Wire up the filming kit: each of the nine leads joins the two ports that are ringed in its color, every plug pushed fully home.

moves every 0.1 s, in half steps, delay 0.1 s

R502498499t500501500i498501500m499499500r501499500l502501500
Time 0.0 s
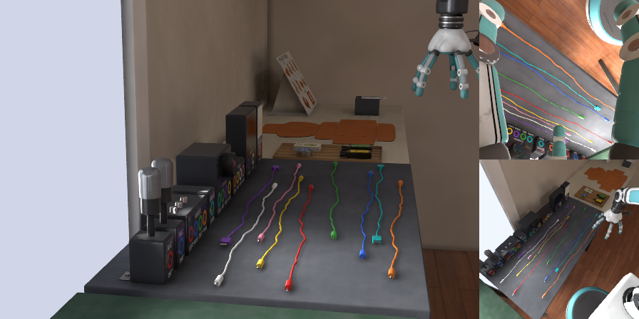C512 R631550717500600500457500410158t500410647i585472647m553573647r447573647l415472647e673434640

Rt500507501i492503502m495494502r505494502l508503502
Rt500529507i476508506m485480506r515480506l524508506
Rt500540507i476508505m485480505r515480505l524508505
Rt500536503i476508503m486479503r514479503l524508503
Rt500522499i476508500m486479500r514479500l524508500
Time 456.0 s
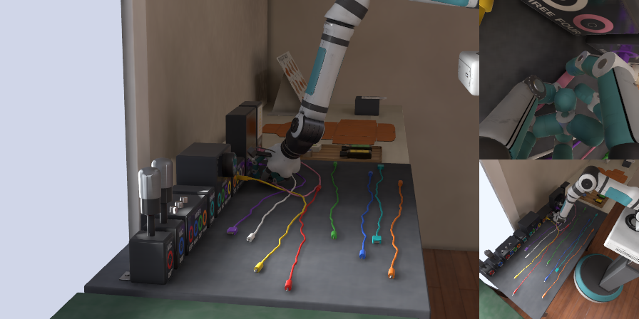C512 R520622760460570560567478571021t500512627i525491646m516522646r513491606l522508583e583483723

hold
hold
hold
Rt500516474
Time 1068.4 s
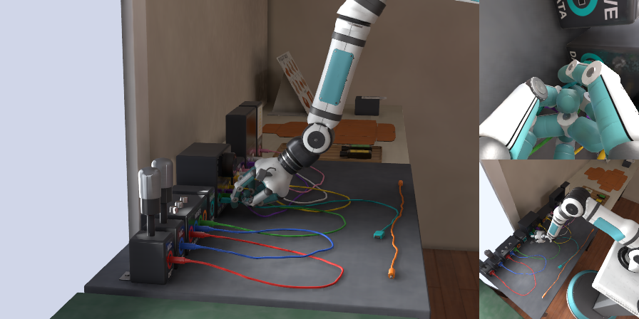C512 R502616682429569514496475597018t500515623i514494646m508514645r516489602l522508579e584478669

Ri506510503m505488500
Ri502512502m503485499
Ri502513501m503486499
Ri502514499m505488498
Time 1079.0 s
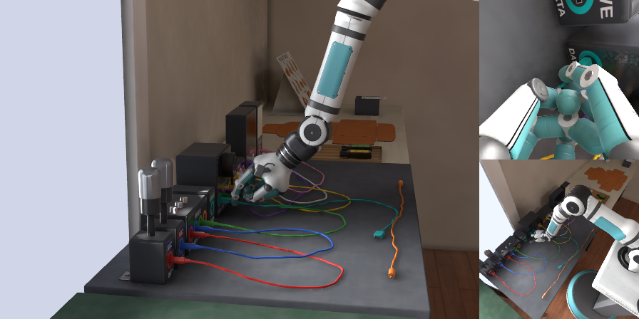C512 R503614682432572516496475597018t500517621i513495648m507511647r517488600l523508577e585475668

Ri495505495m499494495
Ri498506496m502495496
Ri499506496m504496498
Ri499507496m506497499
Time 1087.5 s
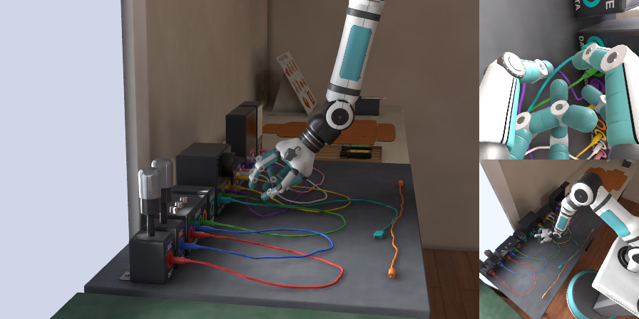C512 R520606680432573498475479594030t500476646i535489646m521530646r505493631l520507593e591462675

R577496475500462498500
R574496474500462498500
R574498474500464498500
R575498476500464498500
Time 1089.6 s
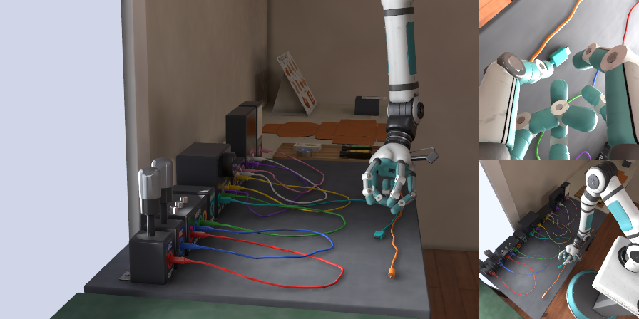C512 R582608654472576442404480520030t500476646i535489646m521530646r505493631l520507593e599458692

Rt500527488r508490484
Rt500533476r507491485
Rt500531469r504494487
Rt500526471r501494488
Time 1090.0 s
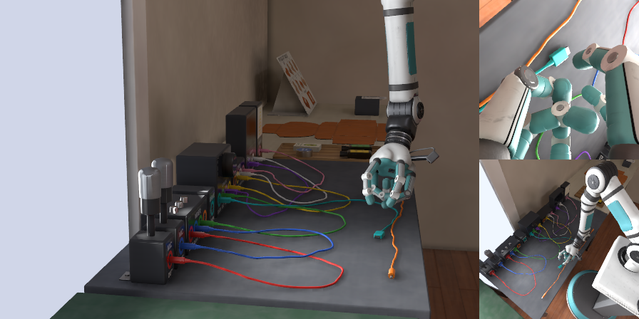C512 R582608654472576442404480520021t500501635i535489646m521530646r513488618l521506591e599458692

Rt500523474r499494489
Rt500522474r499493488
Rt500522473r498492487
Rt500520469r499492486
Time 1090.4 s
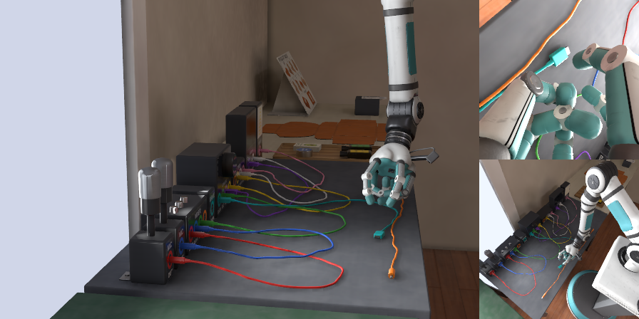C512 R582608654472576442404480520026t500510630i535489646m521530646r514490613l521508587e599458692

Rt500518471r499492486
Rt500517473r499492485
hold
R502500500t500517473r498492485
R499514494498498502500t500517472
R497528486496496503500r498492485
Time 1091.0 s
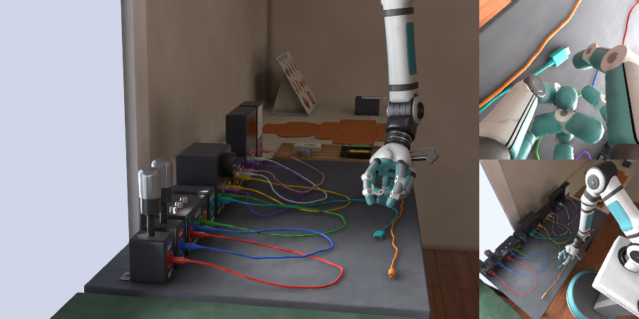C512 R582609654472576441404480520027t500511628i535489646m521530646r514491609l521508585e598460692

R495540483496496503500r498492485
R495544483496496503500r498492485
R499538486t500517472
R501530494498498500500
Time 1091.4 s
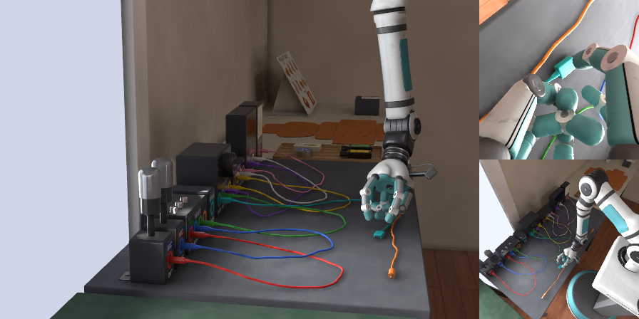C512 R581618650473574439404479517027t500511628i535489646m521530646r514491607l521508583e592470691

R502526500
R502522502
R502514502
hold
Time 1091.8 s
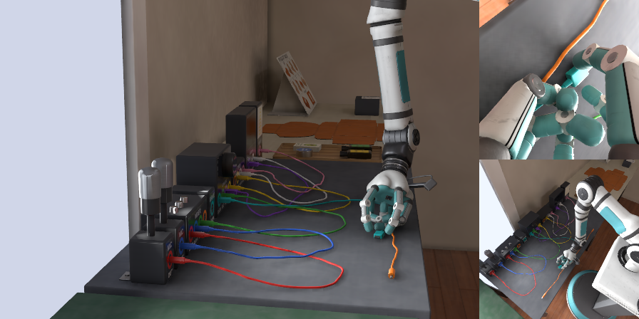C512 R581623650473574438404479517027t500511627i535489646m521530646r514491607l521508583e591475692

hold
R502498500i490503500m494491500
Ri489503501m493491501
Ri488503500m493490500
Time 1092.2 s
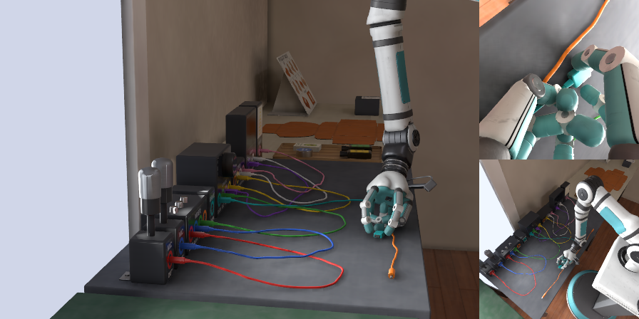C512 R581623650473574438404479517023t500512628i529491647m517524647r514491607l521508583e591475692

hold
Ri491504498m496493498
Ri487505496m494490497
Rt500516475i484507494m492487495
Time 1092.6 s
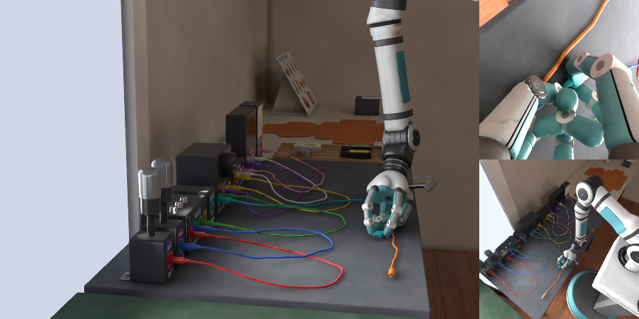C512 R581623650473574438404479517020t500512627i525491648m515521648r514491606l521508583e591475692

Ri483508493m491485494r498492487
Ri482509490m491483492
Ri483510490m492482491
Rt500516474i485511490m494481490
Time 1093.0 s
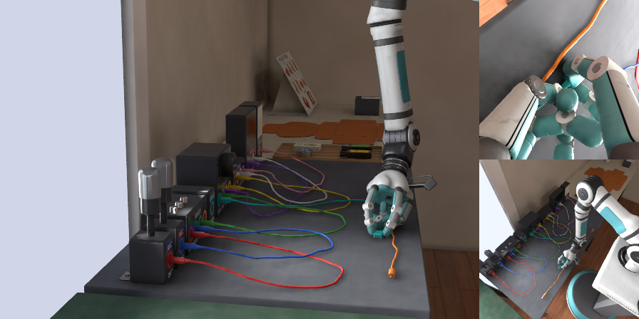C512 R581622649473573437404479517019t500512627i521491647m512520648r514491606l521508583e591475692

Rt500516473i486512491m496481491
Ri488513491m498482491
R502502502t500516476i489514491m500482491
R502498502i490516491m501481491
R502494502i490517491m502481491
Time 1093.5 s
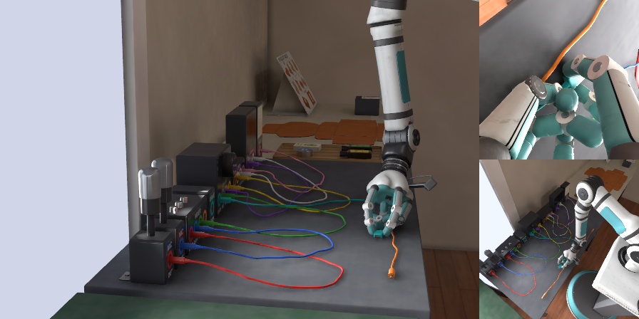C512 R581622650473573438404479517019t500512627i521491646m512519647r514491606l521508582e591475692

R502490502i492519492m504480491
R502484502
R500482502
R500488502
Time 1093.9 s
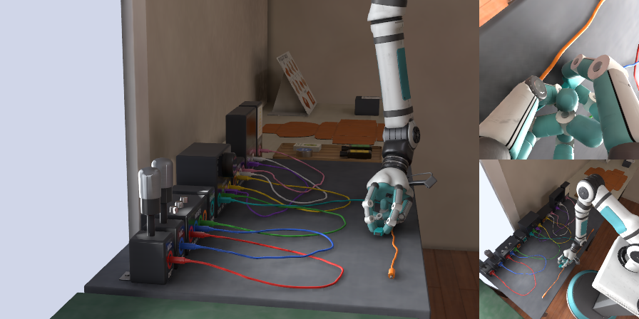C512 R581621650473574438404479517019t500513627i520491646m512519646r514491606l521508582e592473692

R502494500
hold
hold
R499496494500508500500
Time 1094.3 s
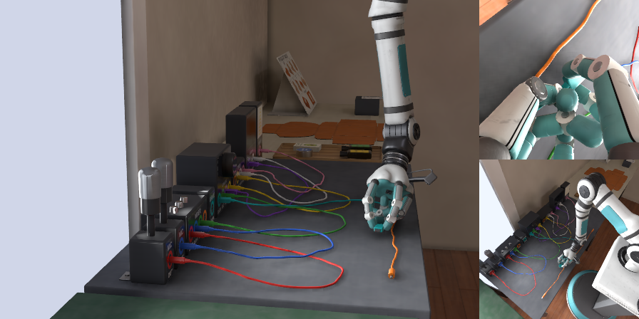C512 R581619650473574438404479517019t500513627i520492646m512519646r514491606l521508582e592471691

R496494489498514500500
R492490481498522502500
R487488474500530502500
R486486470500534500500
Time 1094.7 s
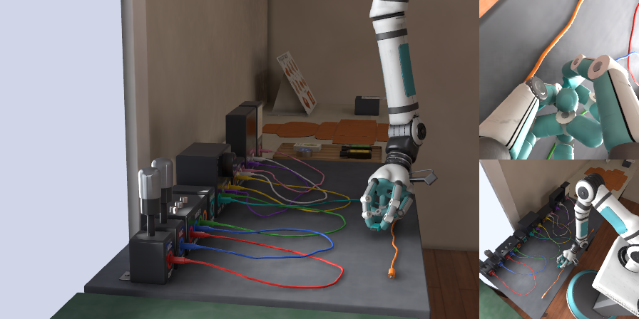C512 R578617646463573443408479533019t500513627i520492646m512519646r515491606l522508582e590470686

R484486470500536500500
R481486475500538500500
R479486477498538502500
R478488480498536502500
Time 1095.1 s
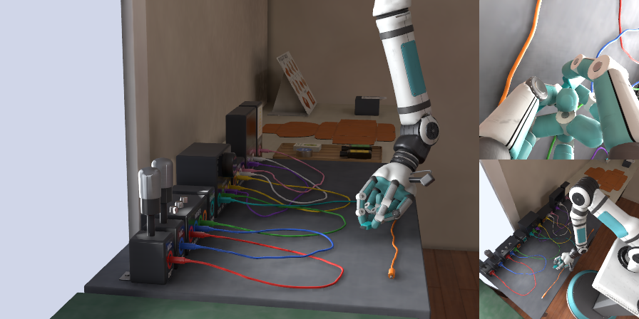C512 R574615640449573455420479557019t500513627i520492646m512519646r515491606l522508582e588469672

R476490482500536502500
R473492487500538500500
R471492487500538500500
R471492489500538502500
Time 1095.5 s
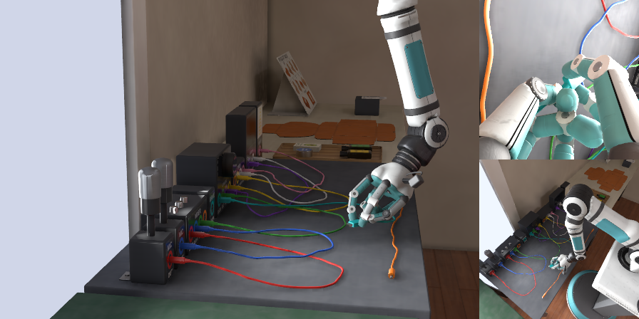C512 R568613638440573468436480574019t500513626i520492646m512519646r515491606l522508582e587468659

R470492491500536502500
R466492494500536500500
R465494496500538500500
R461494499500538500500
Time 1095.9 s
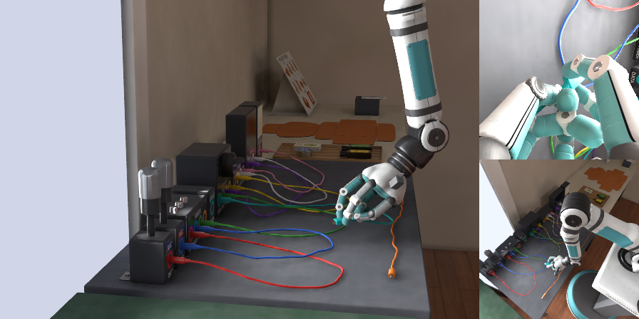C512 R560612636433573488462479590019t500513627i520492646m512519646r515491606l522508582e590465641

R456494502502538500500
R449494512502538500500
R445496521500536502500
R435496535500534502500
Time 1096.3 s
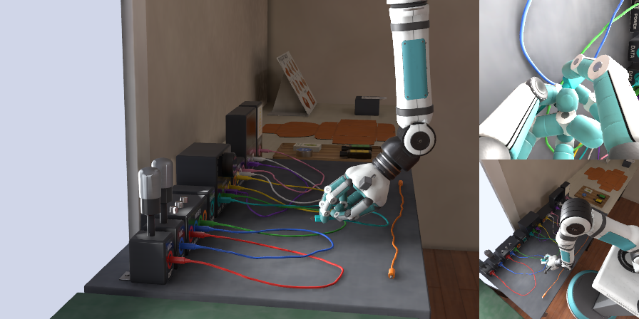C512 R548611639432573508488479597020t500513627i520492646m512519646r515491605l522508582e593464635

R429498546500530500500
R424500553500524500500
R425502555500516500500
R427502554500506500500
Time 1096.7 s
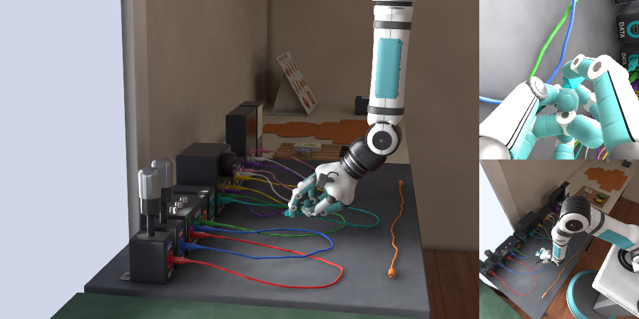C512 R532612649435573520506479598020t500513626i520492646m512519646r515491605l522508582e590466641

R426502553500494500500
R427502546500488502500
R430504538503488504500
R436504526503490506500
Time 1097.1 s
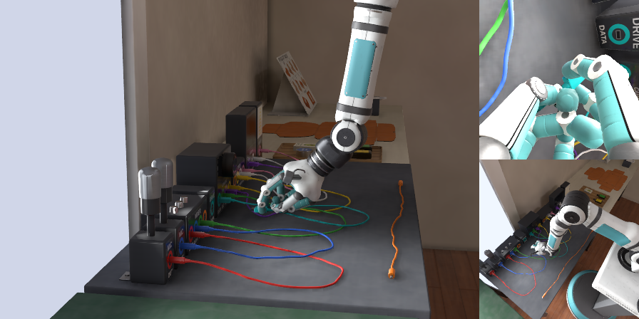C512 R515613659433573516500478598020t500514627i520492646m512519646r515491605l522508582e587470652

R440504517501492508500
R448504514
R456502512501498506500
R475498509
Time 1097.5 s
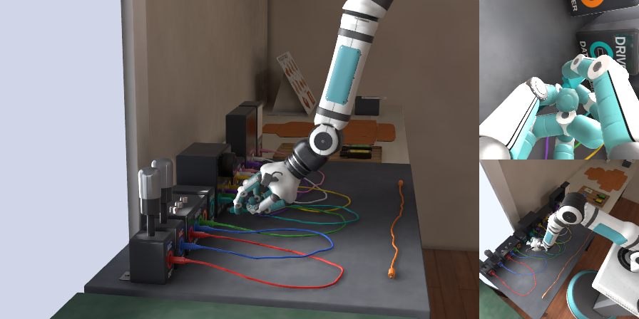C512 R504614662430570515498477597020t500513626i520492646m512519646r515490605l522508582e585474655

hold
hold
hold
R494498501
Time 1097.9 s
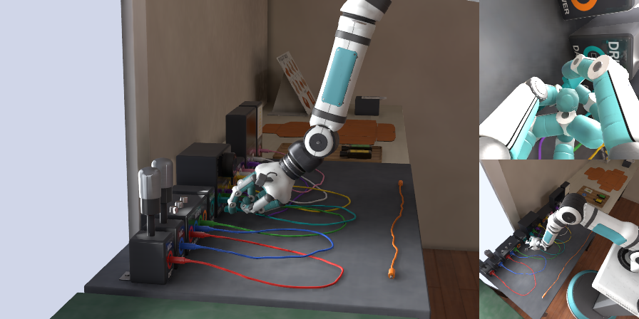C512 R502614663429569515498477597020t500514626i520492646m512519646r515490605l522508582e584476655

R486498503
R485498505498498500500
R485498505
R487496505
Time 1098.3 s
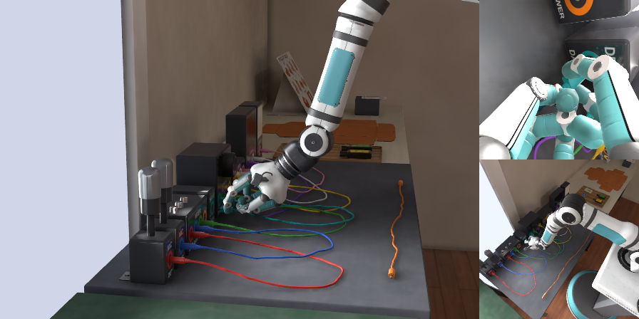C512 R499614663429569513497478597020t500514626i520492646m512519646r515490605l522508581e584477656

R492498501
R496498501
R498498502
R499498504
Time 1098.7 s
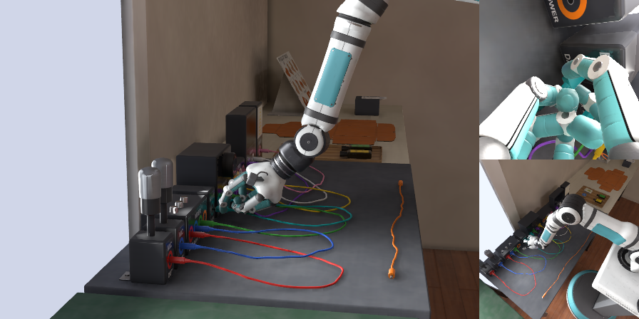C512 R497614663429569513497478597020t500514626i520491646m512519646r515490605l522508581e583478657

R499498504
R498498500
R498498498
R496498501
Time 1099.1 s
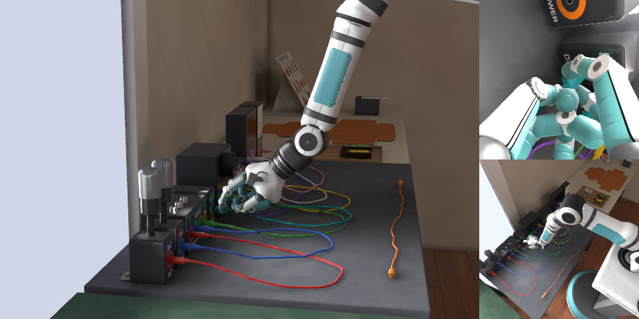C512 R497614663429569513497478597020t500514626i519492645m511519645r515490605l522508581e583478657

hold
R496496503
hold
R494496503
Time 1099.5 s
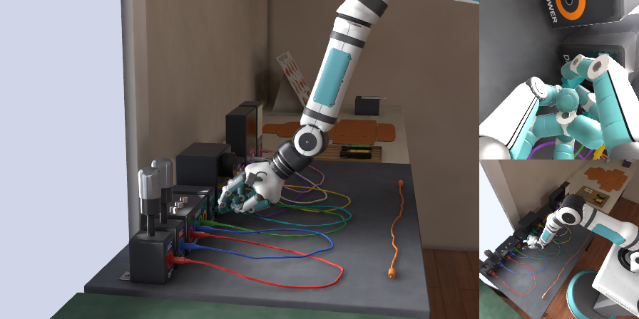C512 R497614663429569513497478597020t500514626i519491645m511519645r515490605l522508581e583478657

hold
hold
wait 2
R494496501500500502500
R490496502501500504500
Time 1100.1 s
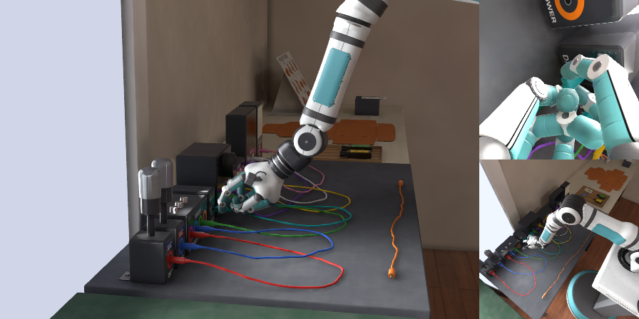C512 R496614664429569513497478597020t500514626i519491645m510519645r515490605l522508581e583478657

R490494502
R491494504501500504500
R489494504
R488496502
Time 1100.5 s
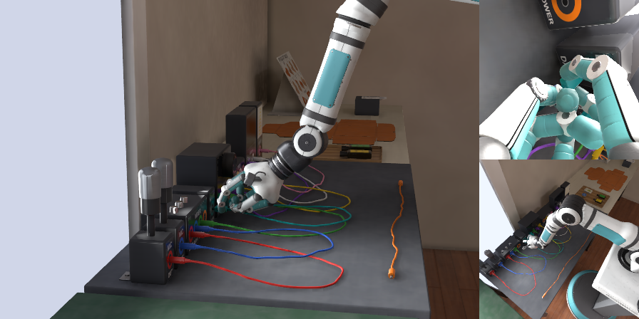C512 R496614664428567514497477597019t500514626i517491644m509519644r515490604l522508581e583479657

R488494502501500504500
hold
hold
hold
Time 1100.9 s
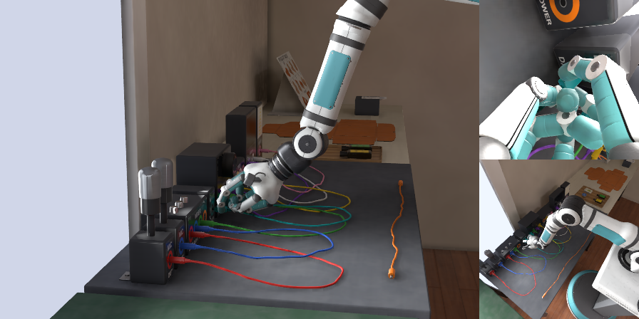C512 R495614664427567514498477597019t500514626i516491644m508518643r515490604l522508581e583480656

R492494500500502500500
R492494501500504500500
R491492504
hold
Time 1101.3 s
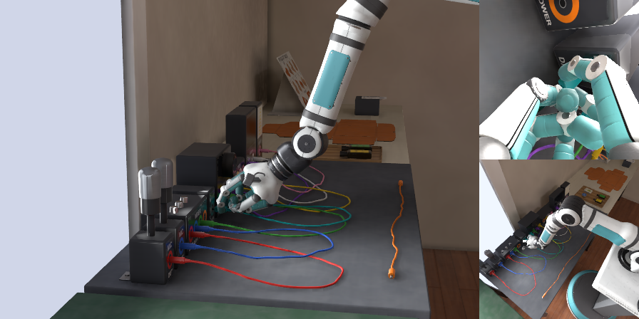C512 R495614664427567515499477597019t500514626i516491644m507518643r515490604l522508581e583479656

R489494504
hold
hold
hold
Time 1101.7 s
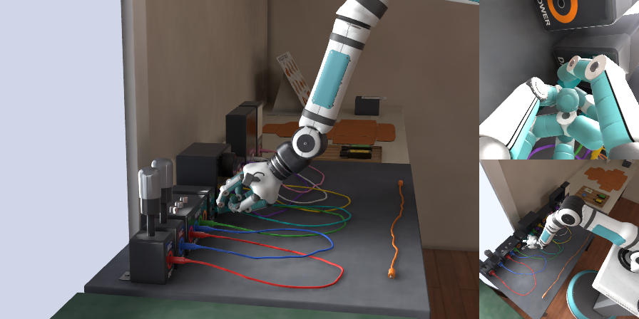C512 R495614664427567515499477597019t500514625i515490643m507518643r516490604l522508580e583479656

R493494503
R496496503500500500500
R500496502500500498500
R502496502497500496500
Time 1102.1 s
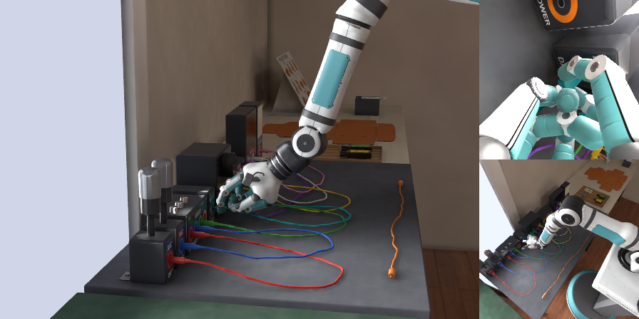C512 R495614664428567515499477597019t500514626i516490644m507518643r516490604l522508580e583479656

R502496502
R500496502500500500500
hold
hold
R500498502
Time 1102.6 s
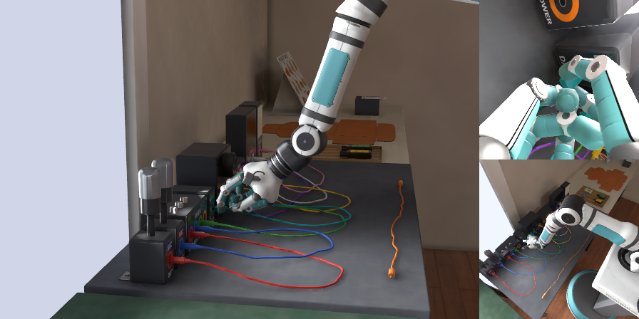C512 R495614664429568515499477597020t500514625i517491644m509518644r516490604l522508580e583478656

R500500502500500498500
hold
hold
Rt500514475i510497500m506509500
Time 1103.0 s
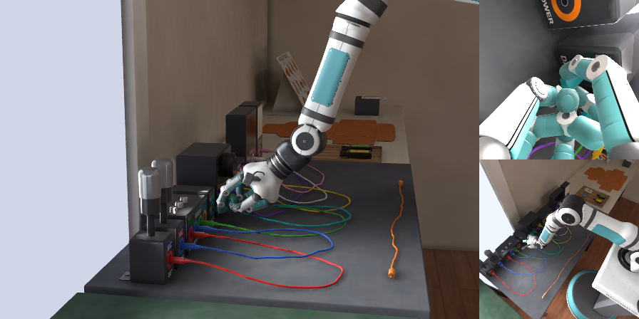C512 R496614664429569515498477597020t500514625i518491644m509519644r516490604l522508580e583478656

Rt500513478i510497499m506508499
Ri510497498m506508498
Rt500513478i511497499m507508499
Rt500513477i507499502m506504502
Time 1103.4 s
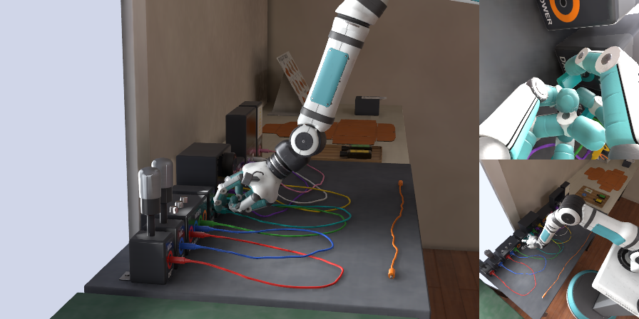C512 R495614664429569515498477597026t500514625i527488643m515526643r516490604l522508580e583479656

Rt500514475i503501503m504501503
Ri500502503m501498503
Rt500514475
hold
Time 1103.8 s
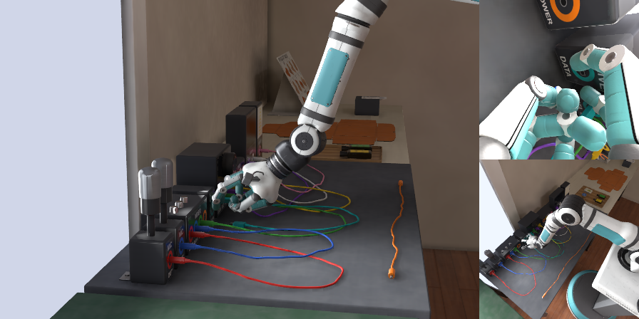C512 R495614664429569515498477597028t500514625i531489646m519527646r516489603l522508580e583478656

Ri499501501m500499501
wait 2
R514496499m500499500
R528492499500498498500
R538490497499498496500
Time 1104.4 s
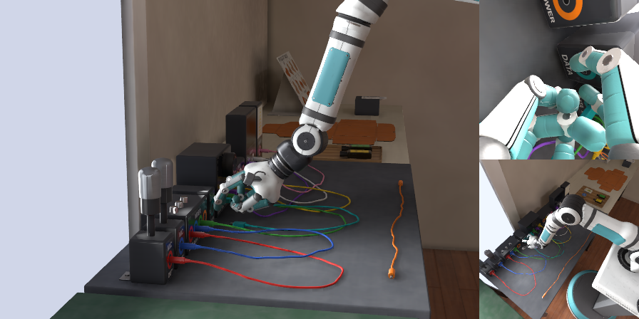C512 R498614663430570514498477597028t500514625i531490647m519527647r516489603l522508579e584477656

R540490497497498496500
R536490495497498496500
R530492498499500496500
R520494500
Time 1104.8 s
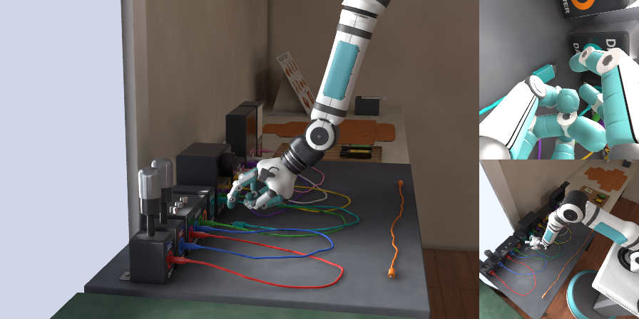C512 R505612662431572513496479598028t500514625i531490647m519527647r516489603l522508579e585472656

hold
hold
hold
R504506497500504498500
R507514493500510498500
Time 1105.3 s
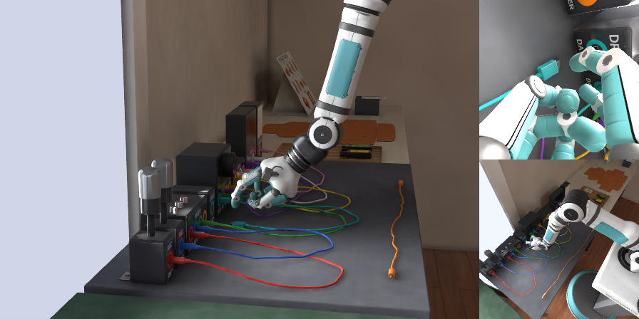C512 R506612662432572513496478598028t500514625i531490647m519527647r516489602l522508579e586472655

R510524490500514498500
R513530492499514496500
R509528494500510498500
R506526499
